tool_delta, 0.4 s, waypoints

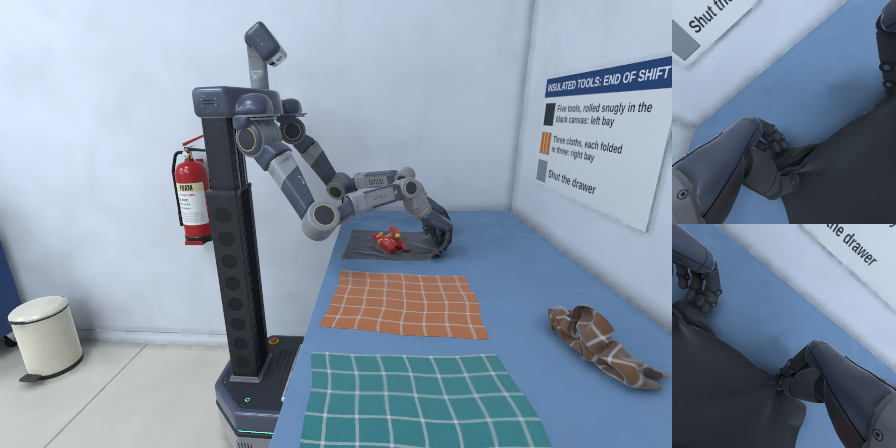R 323 436 1106, 3 100 7, 100 -2 -5, 0, tips 16 48 124, 22 56 127, 3 48 126, -12 47 122, -28 49 110. L 361 447 1290, 0 100 -7, -98 1 19, 41, tips 15 -19 124, 20 -74 125, 4 -78 125, -12 -71 122, -28 -73 109. Base. Camera 1282, -1 30 95, 100 4 0

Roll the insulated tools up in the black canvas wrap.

R500501499499500500500t503531485i497476490m501491495r500500500l500500500 L500496502500500500499t500499500i500499500m500500500r500499500l500500500 B500501500
